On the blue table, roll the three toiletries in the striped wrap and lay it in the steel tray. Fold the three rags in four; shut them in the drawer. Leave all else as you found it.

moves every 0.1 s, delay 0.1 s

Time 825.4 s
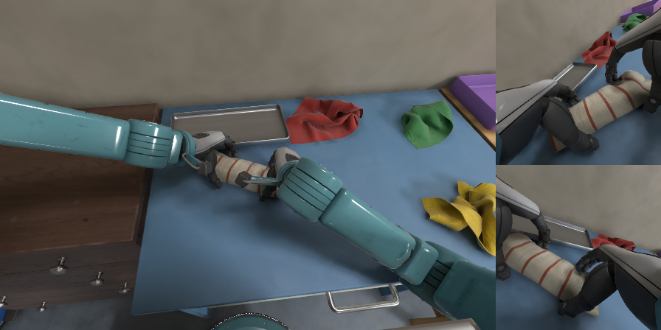C554 R513614323473595513533497595080t515499624i522594626m504594625e578602267 L487614331529595492467503406079t515500624i522406626m504406626e405533291 E494554

R500504500 L500503500
hold
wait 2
Rt500505500i500497500m500496500 L500501500t500495500i500503500m500504500
R500500500500499501500t500506500i500496500m500495500 Lt500493500i500504500m500505500
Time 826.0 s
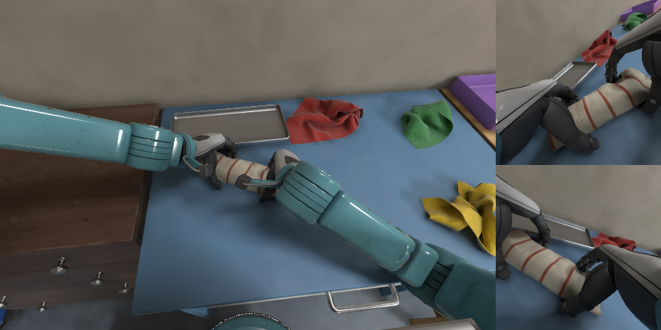C554 R513615323473595513533497594079t515499624i522594626m504594625e578603267 L487615331529595493467503406079t515500624i522406626m504406626e404534291 E494554

Rt500506500i500496500m500495500 Li500504500
R500501499t500506500i500496500m500495500 L500501500500501500500t500494500i500504500m500505500
Rt500506500i500496500m500495500 Lt500494500i500504500m500505500
Rt500505500i500496500m500495500 Lt500495500i500505500m500505500
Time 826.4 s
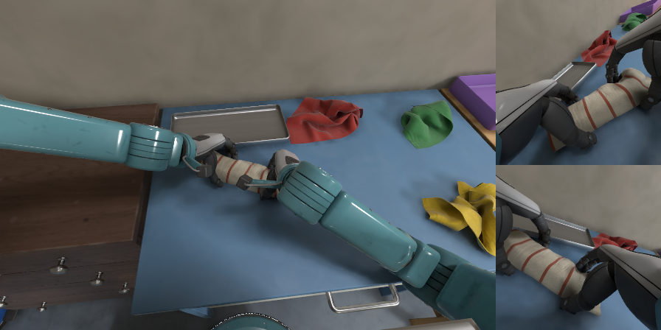C554 R513616323472595513532497595066t515507624i521588626m504588625e579603266 L487615331530595493466503406066t515492624i521411626m504411625e404534291 E494554

Rt500505500i500496500m500495500 Lt500495500i500505500m500505500
Rt500505500i500496500m500495500 L500502499500500500500t500496500i500505500m500505500
Ri500495500m500495500 Lt500496500i500505500m500505500
Rt500504500i500496500m500495500 Lt500496500i500505500m500505500
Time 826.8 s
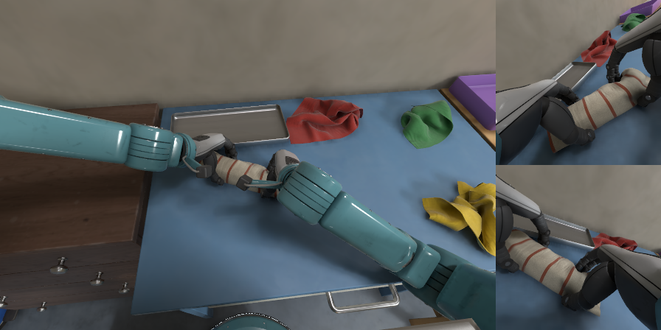C554 R513616322472595513532497595055t515513624i521583626m504582625e579603266 L487616331530595493466504406055t515487624i521418626m504415625e404535291 E494554

Rt500504500i500495500m500495500 Lt500496500i500505500m500505500
Ri500495500m500495500 L500501500i500505500m500505500
Rt500504500i500495500m500495500 Lt500497500i500505500m500505500
Ri500494500m500495500 Lt500497500i500505500m500505500
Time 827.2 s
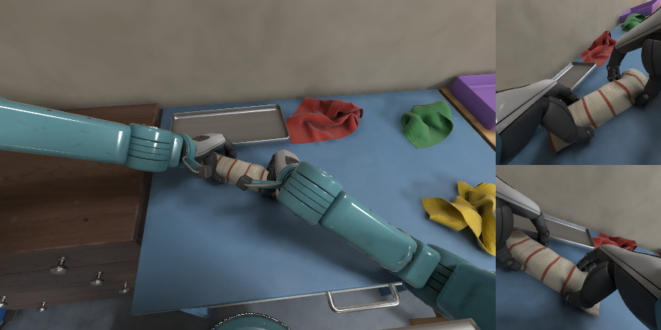C554 R513616322472595513532497595045t516517624i521577626m504577625e579603266 L487616331530595493466504406046t515483624i521424626m505419625e404535291 E494554

Rt500504500i500494500m500495500 Lt500497500i500506500m500505500
Rt500504500i500494500m500495500 Lt500496500i500506500m499505500
Ri500494500m500495500 Li500506500m499505500
Rt500505500i500493499m500495500 Lt500495500i500504499m500505500
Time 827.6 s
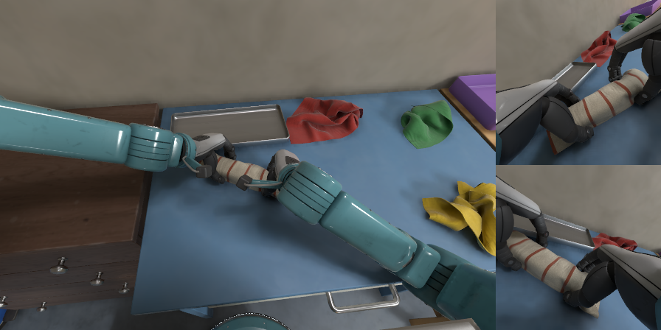C554 R513615322472595513532497595039t516518624i522573626m504571625e579603266 L487615331530595493466504406042t515483624i522427626m504424625e404535291 E494554

Rt500501500i500498499m500495500 Lt500499500i500502499m500505500
Rm500494500 Lm500505500
Rm500494500 Lm500505500
Rm500494500 Li500501500m500505500
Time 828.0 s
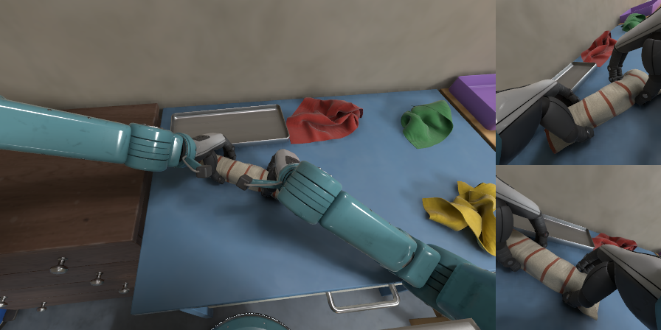C554 R513615323472595513532497595038t516517625i522572625m504568626e579603266 L487615331530595493466504406040t515483625i522428625m504428625e404535291 E494554

Rm500494500 Lm500505500
Ri499500500m500494500 Lm500505500
Rm500494499 Lm500506500
Rm500493499
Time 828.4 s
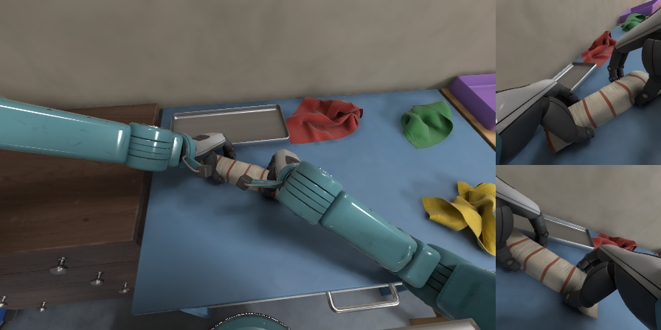C554 R513615323472595513532496595035t516517625i521572625m504562626e579603266 L487615332530595493466504406040t515484625i522428626m504429626e404535291 E494554

Ri500499500m500494500 Lm500507499
Rm500495500 Lm500507499
Rm500495500 Lm500507499
Rm500494500 Lt500493499i499503499m500503498
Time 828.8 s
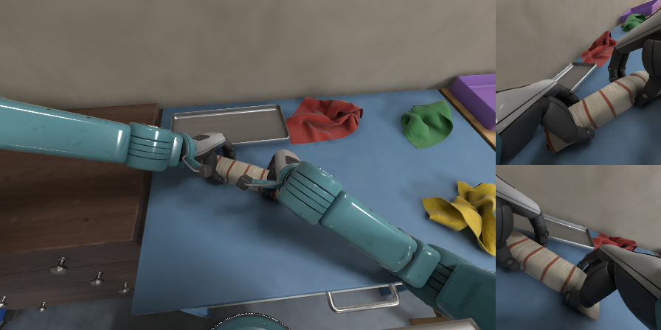C554 R513615323472595513532497595031t516517625i521573626m504555626e579603266 L487615332530595493466504406040t515485625i522429626m504431626e404535291 E494554

Rm500495500 Lt501489499i499505499m500504498
Rm500494500 Lt501487498i500506499m500505498
R499502500500500500500t500504500i500498500m500499500 L500502499i500506499
Rt500509499i500495499m500498499
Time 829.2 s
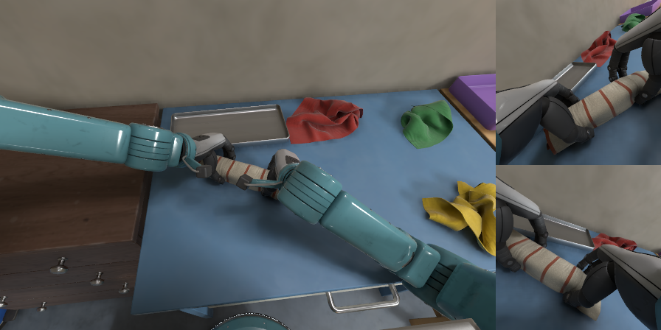C554 R513615323472595513532496595029t515517625i521572626m504550626e579603266 L487615331530595493466504406039t515484625i521430625m504430626e404535291 E494554

Rt500514498i500493499m500497498
Rt500514498i500493499m500496498
hold
hold
